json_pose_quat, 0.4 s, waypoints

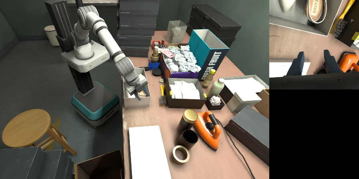R 781 -110 159, 31 28 -91, 31 88 37, 42. Camera 1060 -531 742, -43 53 -73, 77 64 2
{"arm": {"position": [0.781, -0.110, 0.159], "rotation": [0.130, 0.182, 0.960, 0.170], "gripper": 0.042}}

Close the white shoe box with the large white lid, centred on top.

{"arm": {"position": [0.853, -0.185, 0.152], "rotation": [0.188, 0.384, 0.876, 0.224]}}
